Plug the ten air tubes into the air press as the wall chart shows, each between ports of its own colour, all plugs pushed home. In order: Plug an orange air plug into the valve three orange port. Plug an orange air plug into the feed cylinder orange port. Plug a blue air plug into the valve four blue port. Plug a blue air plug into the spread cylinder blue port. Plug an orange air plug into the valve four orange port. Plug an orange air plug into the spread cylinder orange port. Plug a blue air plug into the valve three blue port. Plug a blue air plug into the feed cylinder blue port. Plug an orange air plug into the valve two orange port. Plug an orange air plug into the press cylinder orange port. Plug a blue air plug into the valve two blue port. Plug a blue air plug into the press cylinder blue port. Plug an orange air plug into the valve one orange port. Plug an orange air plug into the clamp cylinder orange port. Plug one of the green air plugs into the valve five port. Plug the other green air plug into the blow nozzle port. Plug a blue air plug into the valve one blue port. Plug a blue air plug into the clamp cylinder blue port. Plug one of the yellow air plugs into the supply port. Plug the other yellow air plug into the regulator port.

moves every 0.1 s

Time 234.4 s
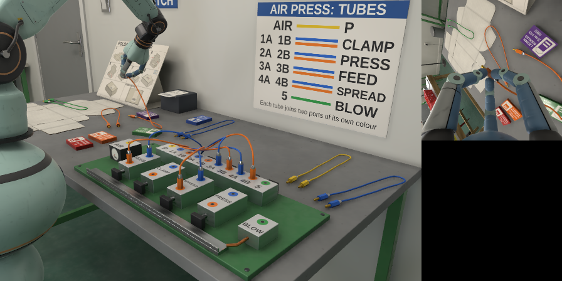C519 R419547596449579535554561442009t500482647i510501645m490501645e420458503

R496452483490500498500
R496452481490501497500
R496452480489501497500
R495452480489500497500
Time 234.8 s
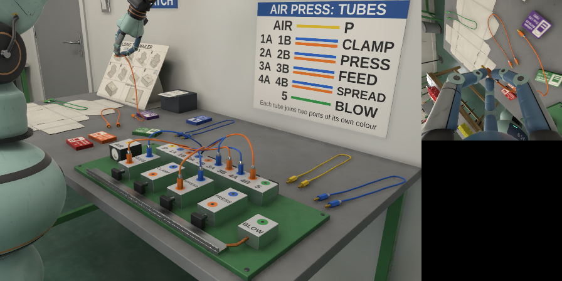C519 R417526587453585523555549432009t500482647i510501645m491501645e415447496

R495453479489500497500
R495453479489501497500
R496453479489501496500
R495454478488501496500
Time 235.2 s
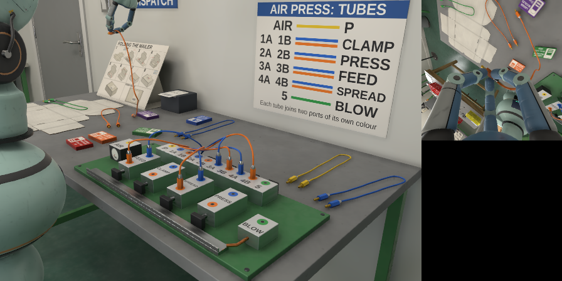C519 R416505577459591510556534425009t500482647i510501645m491501645e411440490

R495455478488501496500
R498456476489501496500
R502459471489501495500
R508467465488501495500
